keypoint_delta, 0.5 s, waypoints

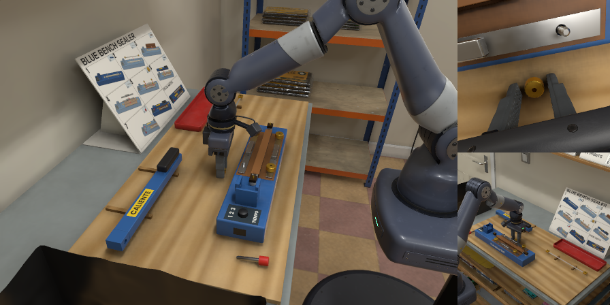R -8 519 728, 0 100 0, -15 0 -99, 34. Base. Camera 1408, 1 54 84, 100 -2 0

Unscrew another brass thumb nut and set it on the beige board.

R501466500515499494484499504 B500500500
